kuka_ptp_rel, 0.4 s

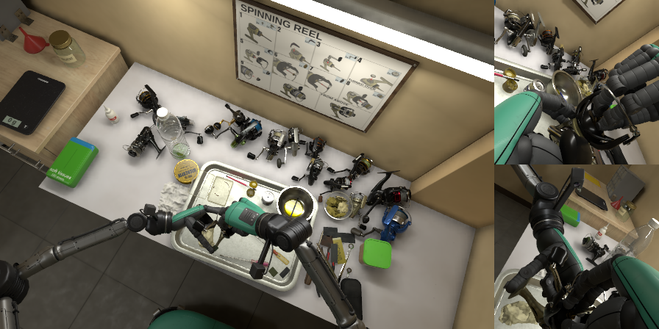R joints 90 36 -73 91 108 -59 -27, 528 10 202, -8 21 -97, 24 95 19, 9, tips 15 35 124, 24 59 125, 6 58 125, -10 40 66, -22 39 60. L joints 62 59 -70 106 140 -23 20, 506 34 164, -26 -96 -13, -95 22 23, 84, tips 17 4 125, 22 -92 126, 4 -98 126, -10 -43 56, -22 -42 51. Torso joints 199. Base. Camera 399 -78 1039, 34 12 -93, 35 -94 0

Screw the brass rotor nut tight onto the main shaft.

R: PTP_REL {A1 -0.77, A2 -5.42, A3 3.79, A4 -9.64, A5 6.98, A6 -10.77, A7 -18.59}
R: GRIP(11.6)
R: SET_index({index_x 0.3, index_y -0.5, index_z 1.0})
R: SET_middle({middle_x 0.9, middle_y -0.2, middle_z 0.1})
L: GRIP(69.1)
L: SET_thumb({thumb_x -2.8, thumb_y 0.0, thumb_z 0.0})
